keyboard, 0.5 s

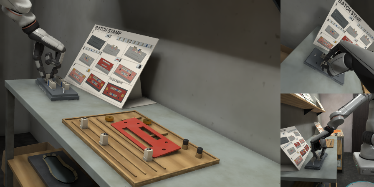R -338 324 1279, -1 100 0, 86 1 51, 0, tips 30 49 176, 30 83 178, 7 58 91, -14 53 83, -30 53 77. Base. Camera 388, 3 27 96, 99 -12 0

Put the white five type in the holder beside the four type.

> d6 f8 s3 q1 l1
